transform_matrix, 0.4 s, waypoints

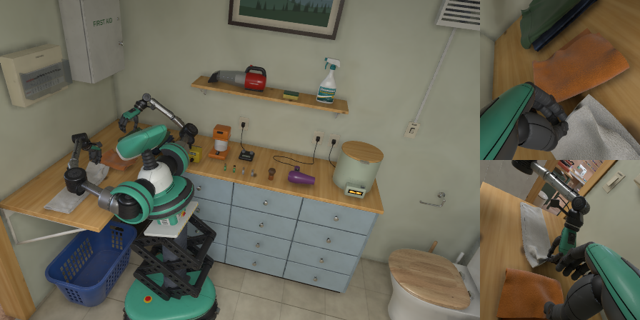R 435 -343 1085, 8 16 -98, 44 88 18, 50, tips 15 15 124, 21 79 125, 4 80 125, -13 80 121, -27 81 110. L 555 -162 920, -1 11 -99, -9 99 11, 0, tips 17 -46 121, 20 -59 126, 4 -54 124, -12 -53 122, -27 -55 110. Base. Camera -606 1178 2011, 18 -83 -52, -96 -28 10
right matrix: -0.893 0.441 0.085 0.435 0.449 0.879 0.158 -0.343 -0.005 0.179 -0.984 1.085; gripper: 0.050; thumb: 0.015 0.015 0.124; index: 0.021 0.079 0.125; middle: 0.004 0.080 0.125; ring: -0.013 0.080 0.121; little: -0.027 0.081 0.110
left matrix: -0.996 -0.085 -0.008 0.555 -0.086 0.991 0.105 -0.162 -0.001 0.106 -0.994 0.920; gripper: 0.000; thumb: 0.017 -0.046 0.121; index: 0.020 -0.059 0.126; middle: 0.004 -0.054 0.124; ring: -0.012 -0.053 0.122; little: -0.027 -0.055 0.110
base: 0.000 0.000 0.000

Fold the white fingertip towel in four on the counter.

right matrix: -0.893 0.441 0.085 0.435 0.449 0.879 0.158 -0.343 -0.005 0.179 -0.984 1.084; ring: -0.013 0.078 0.121
left matrix: -0.996 -0.085 -0.008 0.550 -0.086 0.990 0.110 -0.143 -0.001 0.110 -0.994 0.970; thumb: 0.018 -0.061 0.114; index: 0.021 -0.045 0.120; middle: 0.005 -0.051 0.122
